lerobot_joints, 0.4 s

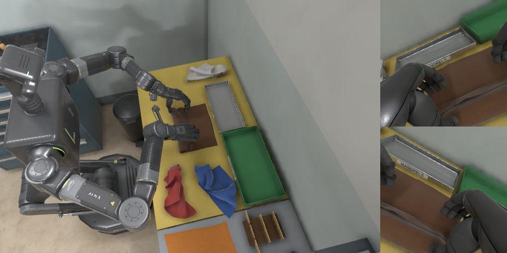R joints 87 39 -86 112 -136 69 -96, 538 -71 63, 7 22 -97, 100 0 7, 55, tips 15 12 124, 21 82 125, 4 82 125, -13 82 121, -28 85 109. L joints 70 36 -65 112 39 -75 74, 538 63 63, 7 -29 -95, -100 0 -7, 55, tips 15 -12 124, 21 -82 125, 4 -82 125, -13 -82 122, -28 -84 109. Torso joints 213. Base. Camera 488 -621 1037, 7 51 -86, 97 -23 -6
{"right_j1.pos": 86.8, "right_j2.pos": 38.6, "right_j3.pos": -85.7, "right_j4.pos": 111.6, "right_j5.pos": -136.0, "right_j6.pos": 69.3, "right_j7.pos": -96.4, "right_grip.pos": 57, "right_thumb_x.pos": 15.0, "right_thumb_y.pos": 11.8, "right_thumb_z.pos": 124.3, "right_index_x.pos": 21.2, "right_index_y.pos": 81.6, "right_index_z.pos": 125.4, "right_middle_x.pos": 3.5, "right_middle_y.pos": 81.6, "right_middle_z.pos": 125.0, "right_ring_x.pos": -12.8, "right_ring_y.pos": 82.0, "right_ring_z.pos": 121.5, "right_little_x.pos": -27.7, "right_little_y.pos": 84.6, "right_little_z.pos": 109.1, "left_j1.pos": 69.5, "left_j2.pos": 35.8, "left_j3.pos": -65.1, "left_j4.pos": 111.6, "left_j5.pos": 39.0, "left_j6.pos": -75.3, "left_j7.pos": 73.8, "left_grip.pos": 58, "left_thumb_x.pos": 14.8, "left_thumb_y.pos": -11.8, "left_thumb_z.pos": 124.4, "left_index_x.pos": 20.9, "left_index_y.pos": -81.8, "left_index_z.pos": 125.3, "left_middle_x.pos": 4.3, "left_middle_y.pos": -82.3, "left_middle_z.pos": 125.2, "left_ring_x.pos": -12.7, "left_ring_y.pos": -82.4, "left_ring_z.pos": 121.6, "left_little_x.pos": -27.9, "left_little_y.pos": -84.2, "left_little_z.pos": 109.4, "t1.pos": 212.6, "forward.pos": 0.0, "left.pos": 0.0, "turn_left.pos": 0.0}

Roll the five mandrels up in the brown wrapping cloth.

{"right_j1.pos": 82.6, "right_j2.pos": 41.4, "right_j3.pos": -88.0, "right_j4.pos": 121.9, "right_j5.pos": -154.0, "right_j6.pos": 71.6, "right_j7.pos": -87.7, "right_grip.pos": 57, "right_thumb_x.pos": 15.0, "right_thumb_y.pos": 11.4, "right_thumb_z.pos": 124.2, "right_index_x.pos": 21.2, "right_index_y.pos": 81.7, "right_index_z.pos": 125.4, "right_middle_x.pos": 3.6, "right_middle_y.pos": 81.6, "right_middle_z.pos": 125.0, "right_ring_x.pos": -12.7, "right_ring_y.pos": 82.2, "right_ring_z.pos": 121.5, "right_little_x.pos": -27.6, "right_little_y.pos": 84.4, "right_little_z.pos": 108.7, "left_j1.pos": 64.0, "left_j2.pos": 38.9, "left_j3.pos": -67.3, "left_j4.pos": 121.5, "left_j5.pos": 22.8, "left_j6.pos": -73.9, "left_j7.pos": 80.3, "left_grip.pos": 58, "left_thumb_x.pos": 14.8, "left_thumb_y.pos": -11.8, "left_thumb_z.pos": 124.4, "left_index_x.pos": 20.9, "left_index_y.pos": -82.0, "left_index_z.pos": 125.3, "left_middle_x.pos": 4.3, "left_middle_y.pos": -81.6, "left_middle_z.pos": 125.2, "left_ring_x.pos": -12.8, "left_ring_y.pos": -82.5, "left_ring_z.pos": 121.7, "left_little_x.pos": -27.9, "left_little_y.pos": -84.4, "left_little_z.pos": 109.3, "t1.pos": 212.6, "forward.pos": -0.1, "left.pos": 0.0, "turn_left.pos": 0.0}
